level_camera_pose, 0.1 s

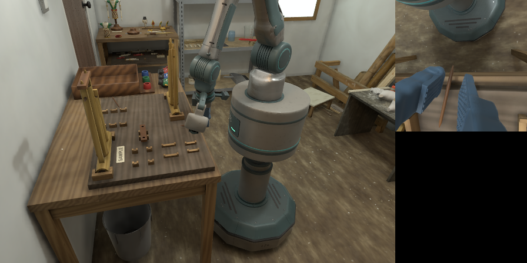R 38 536 849, 4 97 26, -15 26 -95, 22. Base. Camera 1356, 1 56 83, 100 -2 0
R509634462504597526485526405022 B500500500

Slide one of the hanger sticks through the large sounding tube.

R510637464503597525489526404017
